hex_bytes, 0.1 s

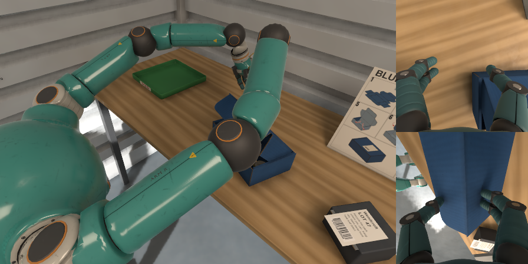R 158 445 568, -8 100 -2, 91 8 42, 69, tips 0 -43 145, 12 42 147, -12 43 147. L 206 493 813, 38 92 8, 36 -7 -93, 92, tips 0 55 146, 12 -54 147, -12 -54 147. Base. Camera 1424, 0 65 76, 100 0 0

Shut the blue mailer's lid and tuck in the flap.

80080080080080080074580080080080080080080080080080591B85B7E87D1804438800800800800800800800800800800800800
